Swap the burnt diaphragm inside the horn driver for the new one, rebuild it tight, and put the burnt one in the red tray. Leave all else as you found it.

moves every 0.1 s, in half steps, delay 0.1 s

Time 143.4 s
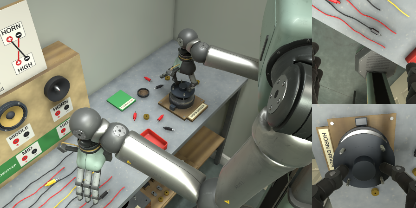C546 R533722491500600500425500566047t500467645i523600632m500532646r477602630e608670446 L460699371500600500528500596126t500576645i523426647m500426647r477426647e538668335

hold
hold
R502478498
R502458500502500500500t500501500i500501499m500499500
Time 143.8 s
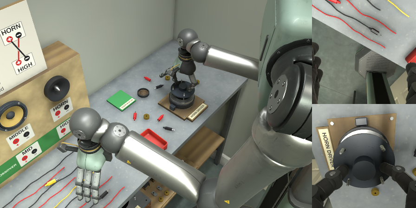C546 R533721491500600499425500567047t500467645i523602630m500532646r477602629e608670446 L460699371500600500528500596126t500576645i523426647m500426647r477426647e538668335

R497454514502502500500t500504500m500496500
R491460533500506500500
R479474562500512502500t500504500
R469494589500518500500t500501500
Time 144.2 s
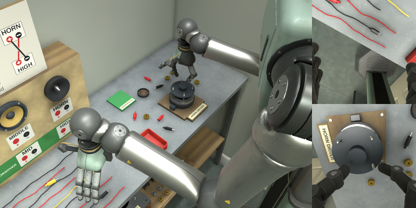C546 R531712496500600500427499569041t500469645i523602629m500529646r477602629e608670452 L460699371500600500528500596126t500576645i523426647m500426647r477426647e538668335

R466512599500520500500t500508498i500497503m500488497r500497502
R466522599500520500500t500502500i500500501m500498500r500500499
R472536591500520500500t500506499i500499501m500492499r500499501
R475552582502522502500t500499501i500501499m500504502r500502498
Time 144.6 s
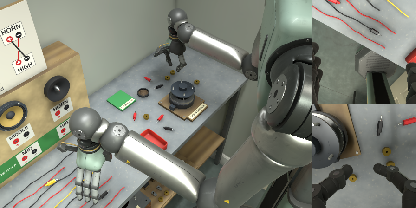C546 R523716518500600500438500579031t500474644i523602630m500523645r477601630e592670460 L460699371500600500528500596126t500576645i523426647m500426647r477426647e538668335

R481568564502520502500
R486578545502518500500i500503497
R492572523502516500500
R499558506504512500500
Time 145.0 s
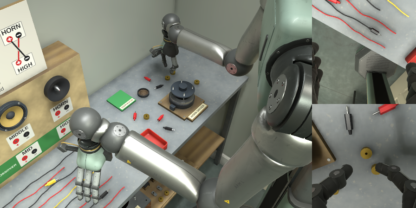C546 R519732531500600499451501587034t500473645i523600632m500525646r477602629e577668464 L460699371500600500528500596126t500576645i523426647m500426647r477426647e538668335

R502532500504508502500i500504497
R502508498i500503498
R502500496500500500500i500503497
Ri500501499
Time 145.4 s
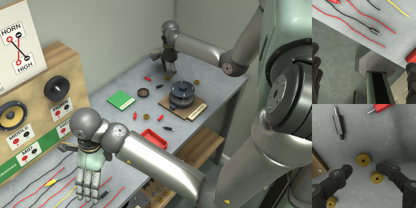C546 R519738531500600500455499589035t500473645i523603629m500526647r477602629e573668462 L460699371500600500528500596126t500576645i523426647m500426647r477426647e538668335

hold
R502500498i500502498
R502514498
R502530498
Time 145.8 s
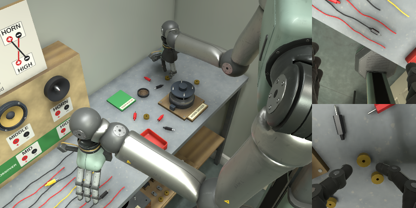C546 R519739531500600500455500589035t500473645i523601630m500526647r477602629e573668462 L460699371500600500528500596126t500576645i523426647m500426647r477426647e538668335

R502532498
R502524500
R500512500
hold
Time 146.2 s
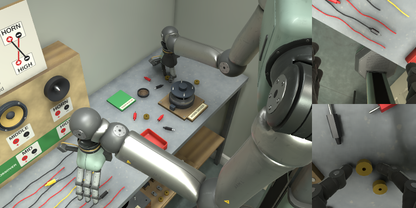C546 R519745531500600500455500589035t500473645i523601631m500526647r477602629e570667462 L460699371500600500528500596126t500576645i523426647m500426647r477426647e538668335

R502498498
Rt500501500i500501499m500498500
Rt500505500m500495500
hold
Ri500502498m500495500
Rt500505500m500495500
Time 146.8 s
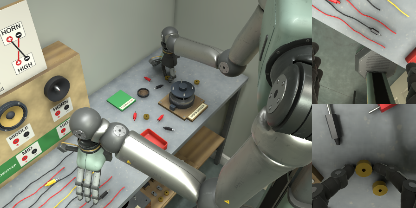C546 R519745531500600500455500589027t500477645i523600631m500522647r477602629e570667462 L460699371500600500528500596126t500576645i523426647m500426647r477426647e538668335

Rt500501500m500499500
Rt500504499i500501499m500494498r500499501
Rt500508498i500499501m500488496r500497503
Rt500510496i500495504m500484494r500495504
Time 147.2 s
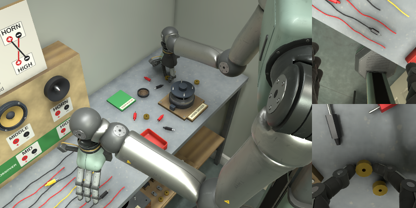C546 R519745531500600500455500589022t500479645i523600632m500519646r477602629e570667462 L460699371500600500528500596126t500576645i523426647m500426647r477426647e538668335

Ri500493505r500494505
Rt500511497i500493505m500485495r500494505
Rt500510497i500493505r500494505
Ri500493504r500493505
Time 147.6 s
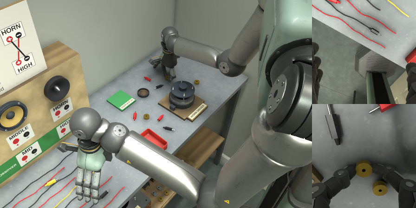C546 R519745531500600500455500589019t500480644i523592637m500517646r477596634e570667462 L460699371500600500528500596126t500576645i523426647m500426647r477426647e538668335

R502494498i500493504r500493504
R502476498500504500500i500495503m500485494r500493504
R502454496500510500500i500494503r500493504
R503430488500514500500i500494503r500493504
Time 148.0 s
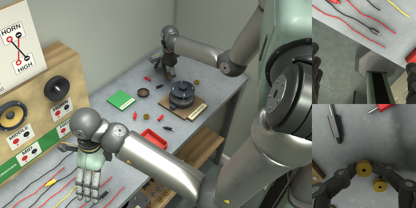C546 R519740531500600500458500591019t500480644i523585642m500518646r477587640e572668462 L460699371500600500528500596126t500576645i523426647m500426647r477426647e538668335

R504416478500516500500
R507412461500516500500i500496502r500494503
R509420445500516500500i500497501r500495503
R510432431500516500500
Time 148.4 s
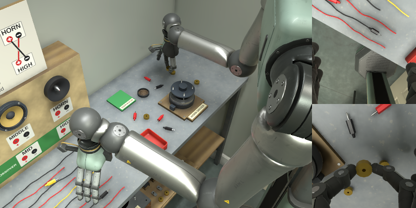C546 R520722523500600501470499595019t500480644i523579645m500517646r477580644e584669464 L460699371500600500528500596126t500576645i523426647m500426647r477426647e538668335

R513446419498516500500
R516462406498516500500
R516478404498516500500e557496507
R514490408498518498500e547494508
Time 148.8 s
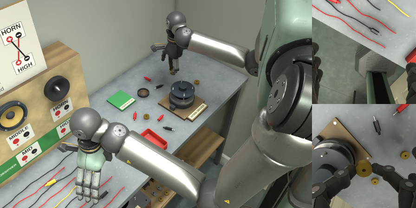C546 R523714507499600501480499598019t500480644i523578645m500517646r477578645e595669464 L460699371500600500528500596126t500576645i523426647m500426647r477426647e538668335

R514500423500518498500e536496501
R509510443500514500500e523500492
R505514463498510500500e511502489
R503510484498506500500e501502492
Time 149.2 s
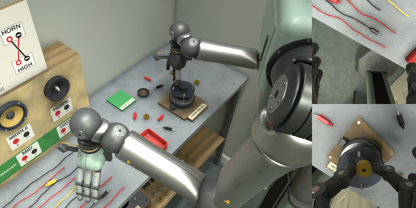C546 R525715492500600501492499600019t500480644i523578645m500517646r477578645e604668465 L460699371500600500528500596126t500576645i523426647m500426647r477426647e538668335

hold
R502498498
hold
hold
R498502500
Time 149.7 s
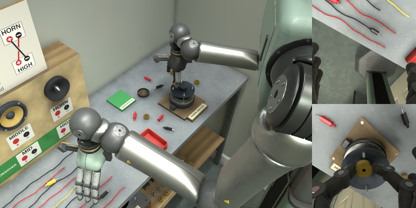C546 R525716490500600500494500600019t500480644i523578645m500517646r477578645e604669464 L460699371500600500528500596126t500576645i523426647m500426647r477426647e538668335

R494504499
R492504497
R492504497
R494506499
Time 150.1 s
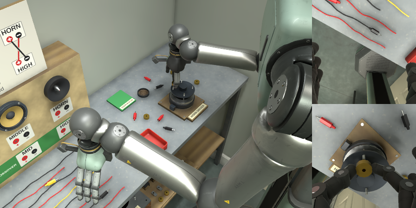C546 R524717490500600500494500600019t500480644i523578645m500517646r477578645e603669463 L460699371500600500528500596126t500576645i523426647m500426647r477426647e538668335

R498508500
R502508500
R502506500
R502506498
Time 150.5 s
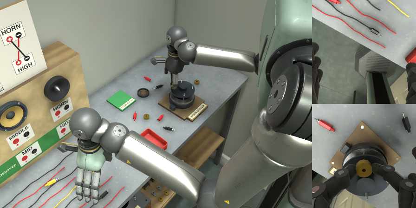C546 R523719490500600500493500600019t500480644i523578645m500517646r477578645e602669462 L460699371500600500528500596126t500576645i523426647m500426647r477426647e538668335

R502508498
R502508498
R502508498
R502506500
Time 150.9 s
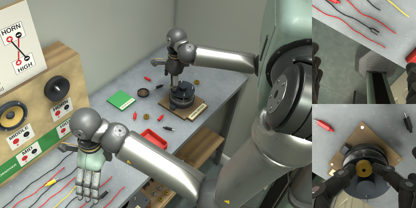C546 R523721490500600500494500600019t500480644i523578645m500517646r477578645e601670460 L460699371500600500528500596126t500576645i523426647m500426647r477426647e538668335

R502506500
R502506498
hold
R502500498
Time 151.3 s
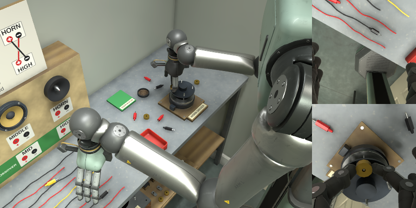C546 R523722490500600500494500600019t500480644i523578645m500517646r477578645e601670459 L460699371500600500528500596126t500576645i523426647m500426647r477426647e538668335

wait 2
Rt500506498m500491497
Rt500501500m500498500
Rt500499500m500501500
hold
Rt500499500
R502500500t500499500m500501500
Rt500496500m500503500
hold
Ri500502499r500502499
Ri500512494r500513493
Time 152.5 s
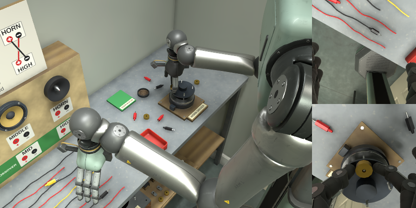C546 R523723490500600500494500600028t500476645i523578645m500522646r477578645e601670459 L460699371500600500528500596126t500576645i523426647m500426647r477426647e538668335

R494498499i500517491m500501500r500514492
R478494496i500514492r500514492
R469494489i500513491r500512491
R477496470i500509493r500511492
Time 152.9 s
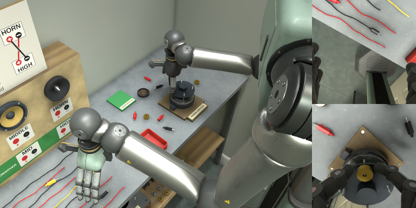C546 R519722490500600500494500600030t500475645i523593637m500523646r477593637e599670459 L460699371500600500528500596126t500576645i523426647m500426647r477426647e538668335

R507498463i500508493r500505496
R554498479
R573498512500500502500i500502498r500504496
R558502549i500504496r500504497
